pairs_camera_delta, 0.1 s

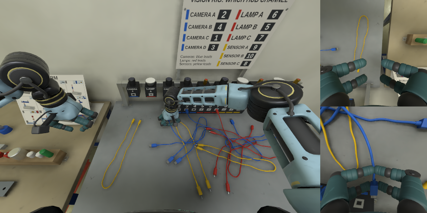R 54 102 635, 0 66 75, -98 16 -15, 0, tips 19 -5 107, 19 6 107, -19 13 108, -19 -12 108. L -287 76 391, 0 69 73, -100 0 0, 25, tips 19 21 109, 19 -21 109, -19 -21 109, -19 21 109. Base. Head 0 47. Camera 574, 0 -68 -73

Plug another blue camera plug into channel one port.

R: position x=+22 y=-14 z=+26 rotation rx=+0.4 ry=+6.8 rz=+7.2 grip=+1 thumb thumb_x=+0 thumb_y=+10 thumb_z=-8 index index_x=+0 index_y=-16 index_z=-15 middle middle_x=+0 middle_y=-18 middle_z=-14 ring ring_x=+0 ring_y=+17 ring_z=-14 | L: position x=+0 y=+0 z=+0 rotation rx=+0.0 ry=-0.1 rz=+0.0 grip=+1 thumb thumb_x=+0 thumb_y=+0 thumb_z=+0 index index_x=+0 index_y=+0 index_z=+0 middle middle_x=+0 middle_y=+0 middle_z=+0 ring ring_x=+0 ring_y=+0 ring_z=-1 | base forward=+0 left=+0 turn_left=+0.0
